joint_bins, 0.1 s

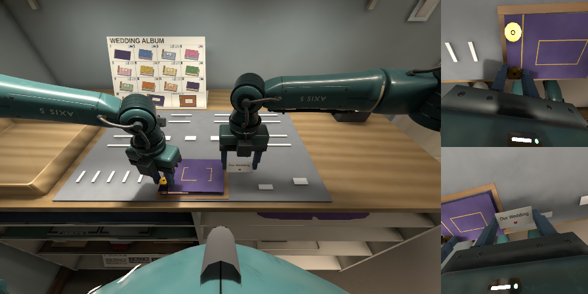R joints 98 25 -99 103 -84 82 78, 420 -52 71, 0 0 -100, 0 -100 0, 72. L joints 111 40 -119 119 -82 69 58, 384 153 47, 0 0 -100, -26 -97 0, 30. Torso joints 343. Base. Head 0 44. Camera 112 0 435, 72 0 -69, 0 -100 0

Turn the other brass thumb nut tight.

128 128 128 128 128 128 128 164 129 128 127 128 128 127 172 70 128 128 128 128 128 128
